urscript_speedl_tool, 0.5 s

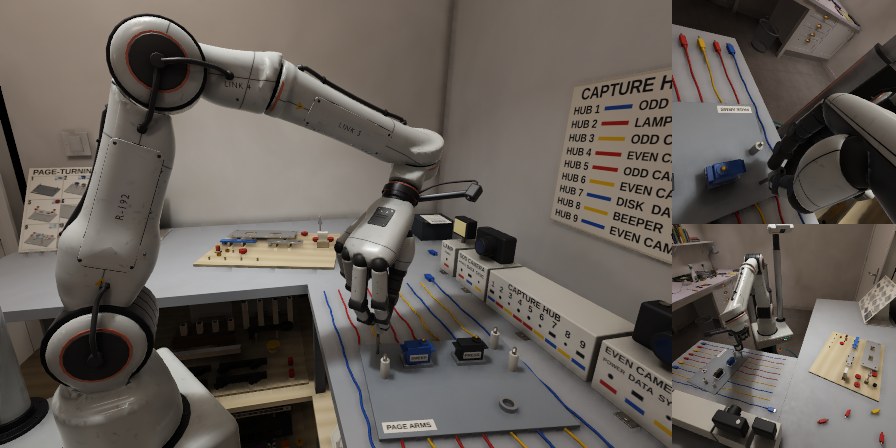R 76 296 486, -1 100 1, -63 0 -78, 1, tips 21 55 176, 34 78 177, 8 78 177, -14 61 80, -31 59 72. Base. Camera 380, 0 27 96, 100 0 0

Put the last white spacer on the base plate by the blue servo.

speedl(in_tool([-0.003, 0.001, 0.011, 0.00, 0.00, 0.00]), a=5)
rq_move(255)
set_thumb([0.000, 0.000, 0.000])
set_index([0.000, 0.000, 0.000])
set_middle([0.000, 0.000, 0.000])
set_ring([0.000, 0.000, 0.000])
set_little([0.000, 0.000, 0.000])
set_base([0.000, 0.000, 0.000])
